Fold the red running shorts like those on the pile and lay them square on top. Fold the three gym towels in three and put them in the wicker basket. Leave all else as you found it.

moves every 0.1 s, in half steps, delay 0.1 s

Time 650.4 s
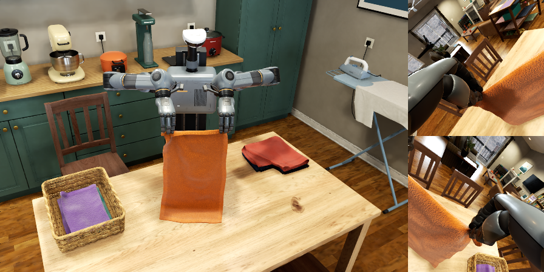C531 R473676562503599487523487404001t515536624i524552625m506556626r487547621e395658644 L528677566501599487494513599000t516461623i524447625m506448625r487453621e592651658

R496548546506502501500 L500550546506500501500
R498548546 L500548546506500501500
R498550546504500502500i498479490 L498550546
R496550546506500503500m500486493 L498550546504500500500
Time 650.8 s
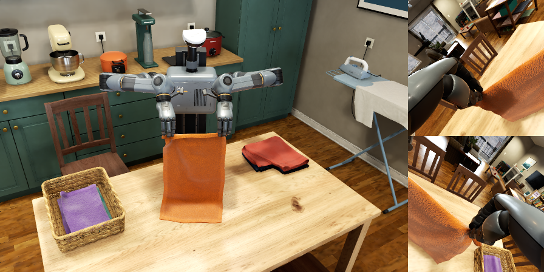C531 R473686572502599490523490403001t515537624i524552625m506556626r487547621e389660648 L527687575501600490494510599000t516461623i524447625m506448625r487453621e597653662

R496552544 L498552544506502501500
R498552544504500500500 L498552542e516506518
R498552544504500500500 L498552544504500500500
R496552544504500500500 L498550544504500500500
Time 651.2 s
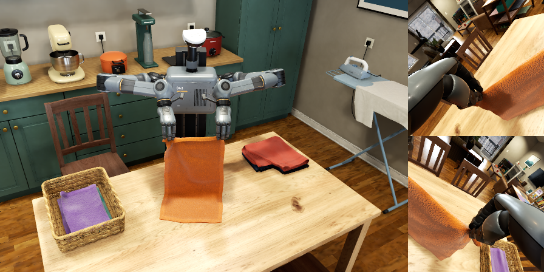C531 R472696581502600492523492403001t515536624i524552625m506556626r487547621e385663652 L527698584500600493494507600000t516461623i524447625m506448625r487453621e601656665

R496552542504500500500 L498552542
R498554540504500502500 L498552540504500500500
R498554540504500502500e489506513 L498552538504500500500
R496552538504500500500 L499552536504500500500
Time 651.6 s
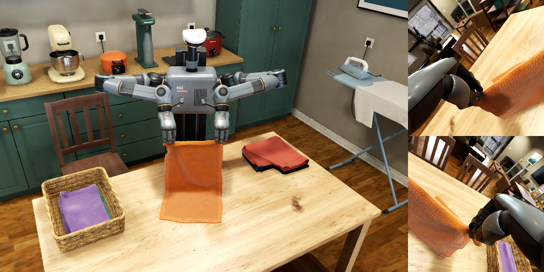C531 R471707590501600495523495403001t515536624i524552625m506556626r487547621e382666655 L526709594500600495494505600000t516461623i524447625m506448625r487453621e604658668

R497552536504500500500 L499554536
R497554536 L499552534
R497542528 L500540526502500500500
R498528518 L498528518502502498500e506518499
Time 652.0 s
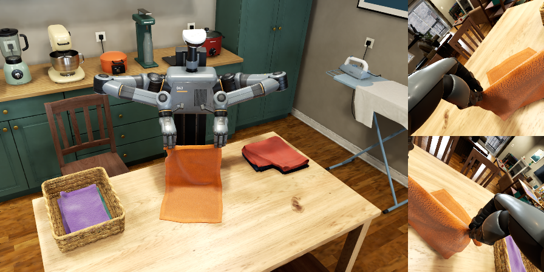C531 R471719598501600497523497403001t515536624i524552625m506556626r487547621e379668657 L526720601500600496494504600000t516461623i524447625m506448625r487453621e606662669

R499522512502500502500e496538496 L497522514e511560491
R503524514502498502500e497582490 L497522512e511606487
R503526514e501620492 L501522512502500500500e509632493
R501530516502500500500e510656499 L503528514e496654502
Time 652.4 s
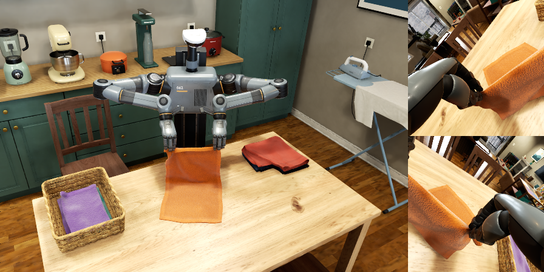C531 R471724602500600497524498403001t515536624i524552625m506556626r487547621e378678657 L525725605501600497495503600000t516461623i524447625m506448625r487453621e608675668

R498538522e527682513 L502536520502498500500e483668510
R496544524e543680530 L502540524e468662523
R497552528502500502500e558670548 L499548528e458652538
R497556532e565648562 L499556530502500500500e453634550
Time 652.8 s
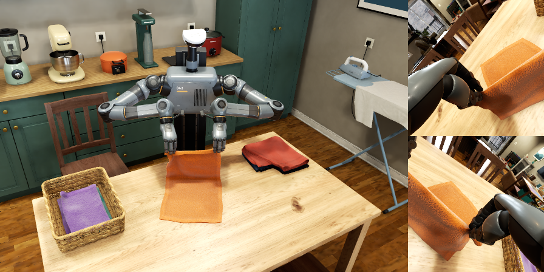C531 R471731605501600498524498403001t515536624i524552625m506556626r487547621e383713660 L525732609500600498495502600000t516461623i524447625m506448625r487453621e605708670

R497560534502500502500e558618570 L501560532e458606558
R499558534502500502500e546584571 L499558532e469578557
R499558534502500502500e532560569 L497556532e479554556
R499558532e522544570 L497556530502500498500e485542557
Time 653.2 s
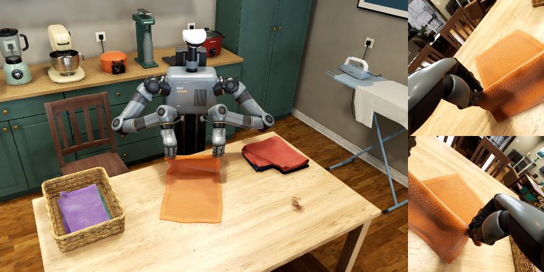C531 R470743612501600499523499403001t515536624i524552625m506556626r487547621e395739674 L525744615500600499495501600000t516461623i524447625m506448625r487453621e597732682

R499558532e504524565 L499558530e493528556
R497558530e489508557 L499558528e505512551
R497558530 L499558528500500500500e512504545
R497558530 L497556528e512502543
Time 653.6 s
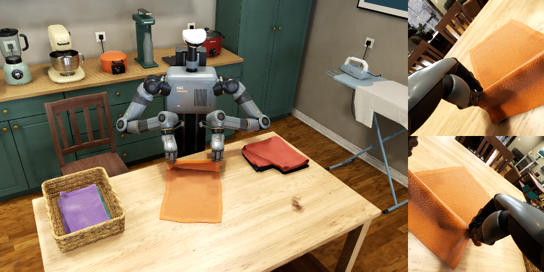C531 R470755619500600500523500403001t515536624i524552625m506556626r487547621e396745688 L525756622500600500495500600000t516461623i524447625m506448625r487453621e595738693

R498552526 L498550524e509500537
R498542520 L500542520e507498529
R499532514 L501532514
R499522510 L499522510
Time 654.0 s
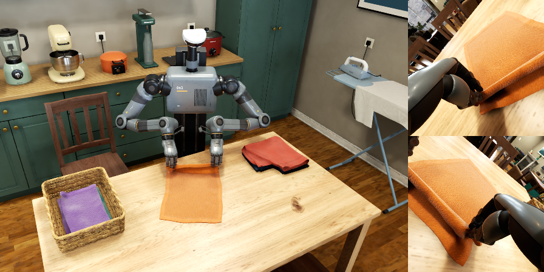C531 R470766624500600500523500403001t515536624i524552625m506556626r487547621e393745698 L524767627500600500494500600000t516461623i524447625m506448625r487453621e597739701

R499512506 L499512506
hold
hold
hold
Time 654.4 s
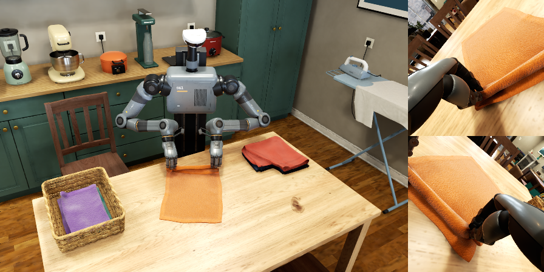C531 R470769625500600500523500403001t515536624i524552625m506556626r487547621e393745700 L524770629500600500494500600000t516461623i524447625m506448625r487453621e597739703

R498498500t505532485i499483492m500489494r500503501 L502496500t504473487i499516492m500508495r500497501
R498496500t503513495i500499498m500501497r499508500 Lt502491496i500501498m500495499r499492500
R500494502t502490499i502516500m500510498r498527502 L500496500t501513500i501487500m500486500r498473502
R500494502t501481500i502521500m500515499r497528501 L500494500t500522501i502483500m500482500r497472501
R500496502t501477500i502519499m500516499r498518499 L500494502t500525501i502480499m500485499r498482499
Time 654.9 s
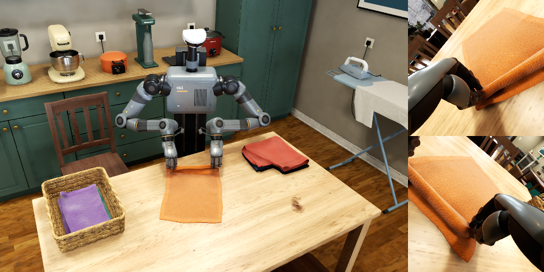C531 R469768625500600500523500403005t516537623i524556625m506560625r486558622e393744700 L524770629500600500494500600002t517461622i524443625m506442624r486442622e597739703

R500496502t500487500i501512499m500511500 L500494502t500514501i501487500m500488500
R500496502t500496500i500505500 L500496502t500504500
R500494500 L500496502i500499500
R500494500 L500496502m500499500
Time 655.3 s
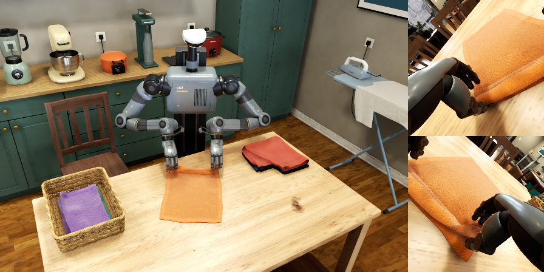C531 R469767626500600500523500403042t517517623i526575624m506576624r485576621e393744700 L524768629500600500494500600043t517483624i526424625m506425625r485424621e597738703

L500496502
R500498502 L500496500
hold
hold
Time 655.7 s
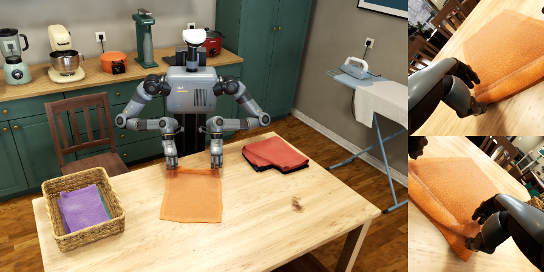C531 R469766626500600500523500403042t517517624i526576625m506576624r485576621e393744700 L524768629500600500494500600042t517483623i526424624m506424625r485424621e597738702

hold
R502488498e520514504 L500488500
R504474496e545532516 L500476498e488510499
R505462494e587550532 L499464494e448546521
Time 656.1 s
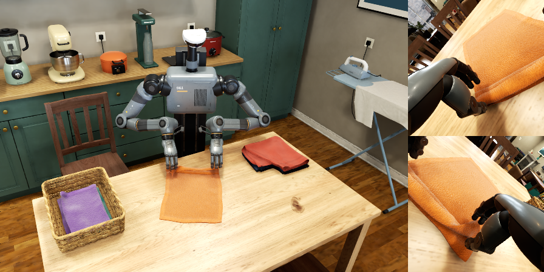C531 R469765626500600500523500403042t517517624i526576625m506576624r485576621e394746700 L524767629500600500494500600042t517483623i526424624m506424625r485424621e597739702

R503456490e611554532 L501458490e415568532
R499458484e586536502 L503458484e431548510
R500464476500504502500 L504464476
R501474464500512502500 L502474460500502500500
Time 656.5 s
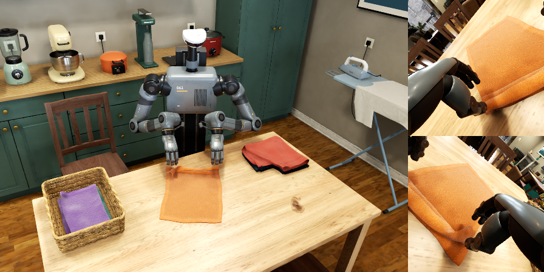C531 R470757624501600500523500403042t517517624i526576625m506576624r485576621e412755705 L524758627500600500495500600042t517483623i526424624m506424625r485424621e584748705

R502482456500516500500 L503484448500506500500
R501486448500518500500 L506486438500506500500
R501488444500518500500 L506488430500506500500
R500492440500518500500 L505492426498506500500
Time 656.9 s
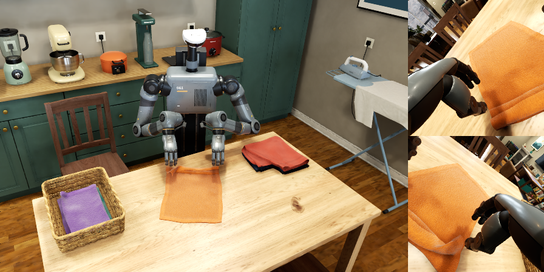C531 R470753615500600500512500401042t517517624i526576625m506576624r485576621e419756694 L525754616500600500498500600042t517483623i526424624m506424625r485424621e582749696

R500496438500518500500 L505494426498504500500
R500498440498514500500 L503498430500504500500
R499502442498510500500 L502502436
R497510443 L502510440
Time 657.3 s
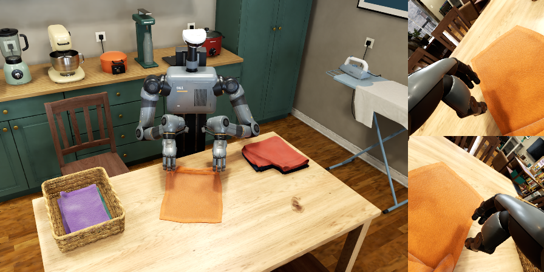C531 R470751602500600500500500400042t517517624i526576625m506576624r485576621e424755683 L526753601500600501502499600042t517483623i526424624m506424625r485424621e579746685

R499518444 L500516440
R499526444 L499526442
R499532444 L499532444498500500500
R499532450 L498532452
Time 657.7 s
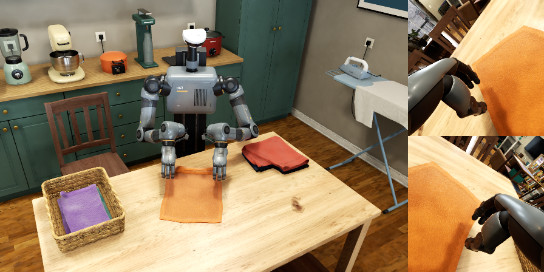C531 R470755589500600500498500400042t517517624i526576625m506576624r485576621e426753677 L526756588500600501502499600042t517483623i526424624m506424625r485424621e577744677

R498528460 L498528460
R499524470 L499524472
R498518478 L500516482
L499508490
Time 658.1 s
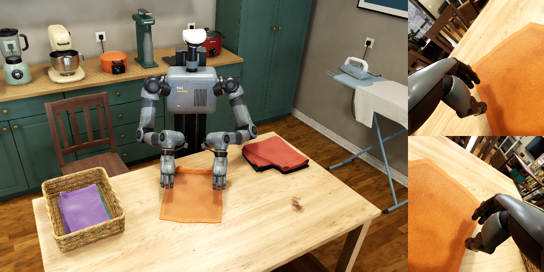C531 R469761580500600500498500400042t517517624i526576625m506576624r485576621e427752673 L526763579500600500502500600042t517483623i526424624m506424625r485424621e574744673

R500502498
hold
hold
R500504500 L502504498
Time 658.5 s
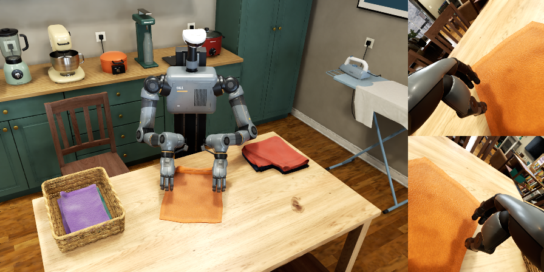C531 R469763579500600500498500400042t517517624i526576625m506576624r485576621e427752673 L526764577500600500502500600042t517483623i526424624m506424625r485424621e574743673

R502512500 L502512496
R504520500 L503518494500502500500
R504524498500502500500 L503524492
R504530498 L505530490500502500500
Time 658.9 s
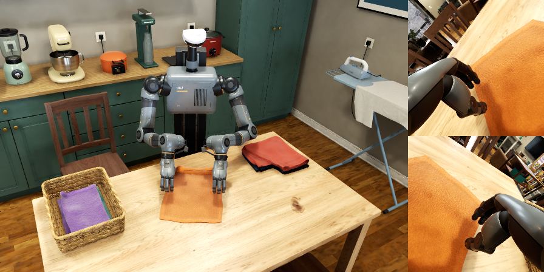C531 R470765579500600500498500400042t517517624i526576625m506576624r485576621e427752673 L526766577500600500503500600042t517483623i526424624m506424625r485424621e574744673

R506536499500502500500 L505536490
R504540498500502500500 L505538492500502500500
R502540500500502500500 L502538496e505502507
R500534502 L500534498500502500500
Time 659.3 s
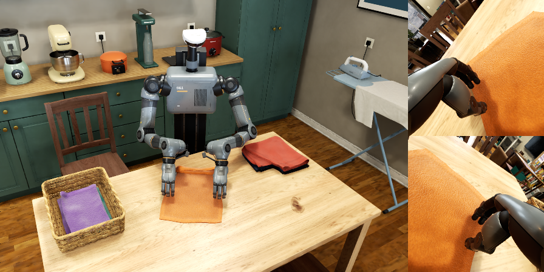C531 R471772578500600500496500400042t517517624i526576625m506576624r485576621e427753675 L527773575500600500504500600042t517483623i526424624m506424625r485424621e574744674

R500528500 L500528500
R500520500 L500520500
R500516500e494500501 L500516500
Rt500501500e494500501
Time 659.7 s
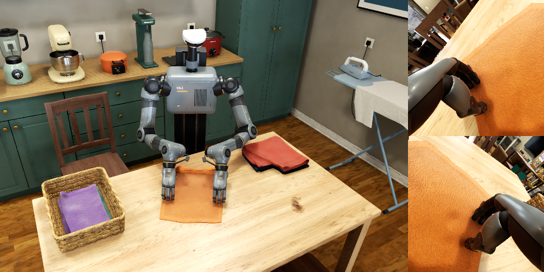C531 R471778578500600500496500400042t517517624i526575625m506576624r485576621e427754677 L527779574500600500505500600042t517482623i526424624m506424625r485424621e574745675

Rm500500501 Li500500501
hold
hold
Rt500505500i500495500m500495500r500495500 Lt500495500i500505500m500505500r500505500
Li499506500
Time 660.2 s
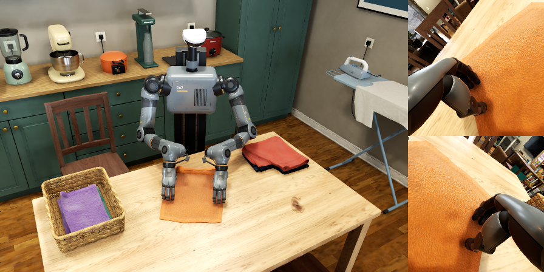C531 R471778578500600499496499400042t517517623i526575625m506576624r485576621e426753677 L527780574500600500505500600042t517482623i526425625m506424624r485424621e574745675

Rm500495500r500495500 Li499506500m500505500r500505500
Rt501505500i500495500m500495500r500495500 Lt500496500i499506500m500505500r500505500
Rt501505500i500495500r500495500 Lt500496500i499507499m500505500r500505500
Rt501506500i500495500m500496500r500495500 Lt500496500i499507499m500505500r500505500
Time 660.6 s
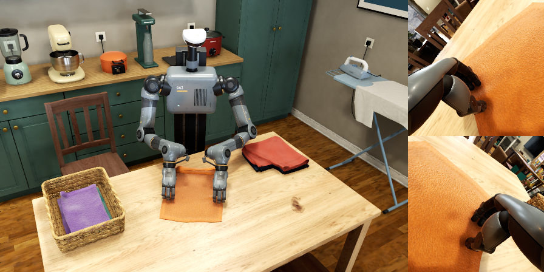C531 R471778578500600499496499400036t516519624i526571625m506570624r485570621e426753677 L527780574500600500505500600032t517479624i526430625m506430624r485430621e574745675

Ri499495500m500496500r500495500 Lt500495500i499506500m500505500r500505500
Rt501507500i499495500m500496501r500495500 Lt500495500i500505500m500505500r500505500
Rt501507500i499494500m500496501r500495500 Lt500494500i500505500m500505500r500505500
Rt501507500i499494500m500495500r500495500 Lt500494500i499506500m500505500r500505500
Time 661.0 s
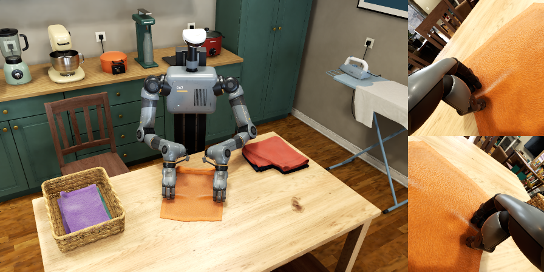C531 R471778578500600499496499400028t516521624i525566625m506566624r486563621e426753677 L527780575500600500505500600023t516476624i525437625m506435625r486437621e574745675

Rt501508500i499494500m500494500r500495500 Lt500494500i499506500m500505500r500505500
Rt500508500i499493500m500494500r500495500 Lt500494500i499506500m500506500r500505500
Rt500503499i499493499m500495500r500495500 Lt500494500i499507500m500505500r500505500
Ri499492499m500494500r500495500 Lt500493499i499507499m500506499r500505500
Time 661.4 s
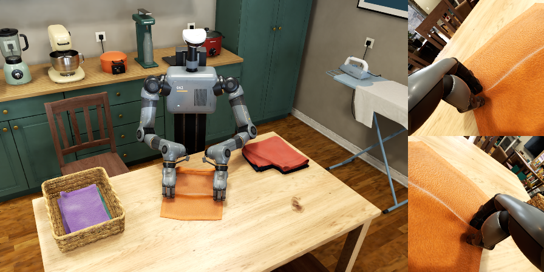C531 R471778578500600499496499400017t516526625i525559625m506559625r487557621e426753677 L527780575500600500505500600011t516470624i524443625m506441625r487443621e574745675

Rt501501499i499493499m500495500r500495500 Lt500493499i499508498m500506499r500505500
Rm500495500r500495500 Lt501497499m500506499r500505500
Ri500495499m500495500r500495500 Li500503499m500506499r500505500
Ri500496499m500495500 Lm500506499
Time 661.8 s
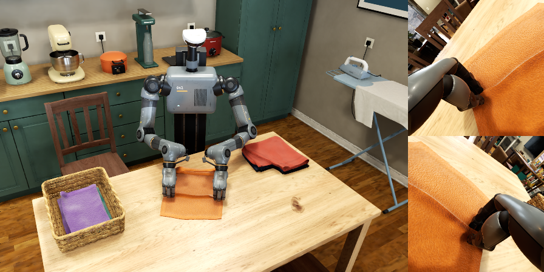C531 R471778578500600499496499400010t516526624i524552625m506552624r487551621e426753676 L527780574500600500505500600005t516469624i524448625m506446625r487449621e574745675

Rt501510499m500499500 Lm500504499
Rt502523494i499490496m500497498 Lt502484496i499509497m500504498
Rt504534487i499484492m500493495 L502510500t503471489i499516493m500507495
Rt505535485i498481491m500491495 Lt505463484i498522490m500510494
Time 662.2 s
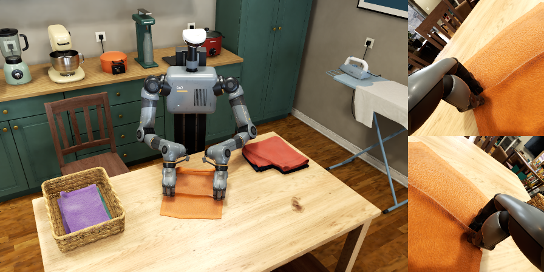C531 R471778578500600500496500400003t516529624i524549624m506549624r487548621e426753676 L527780574500600500505500600004t516469624i524448625m506448625r487452621e574745675

hold
L502508498500500500500
Rt505535485m500490495 Lt505464484i498521490m500510495
Ri499481490m500489495
